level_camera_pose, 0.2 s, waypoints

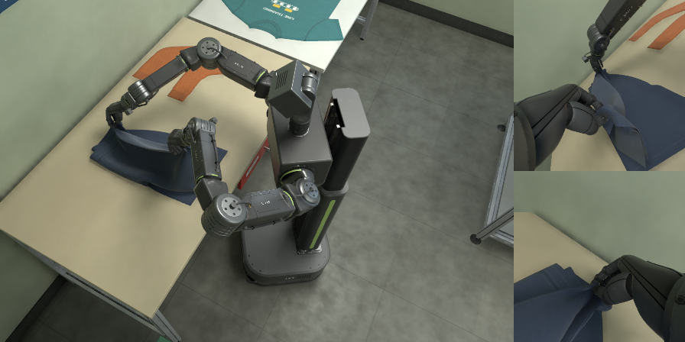R -497 1248 947, -16 94 -31, -96 -7 28, 0, tips 14 42 101, 20 50 106, 4 46 106, -11 40 103, -24 41 92. L -201 1115 760, 0 100 0, 88 0 -47, 0, tips 17 -41 101, 20 -52 107, 4 -42 104, -10 -41 103, -24 -43 92. Base. Camera 2158, 4 86 52, 100 -5 0
R376812487484594469404493528000t500500500i500500500m500500500r500500500l500500500 L450779440500600500588500453000t500500500i500500500m500500500r500500500l500500500 B500500500

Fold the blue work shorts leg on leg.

Rt503520488i496479491m500490494 L449779437500600501588500453000t500479488i496524490m500505497r500499500
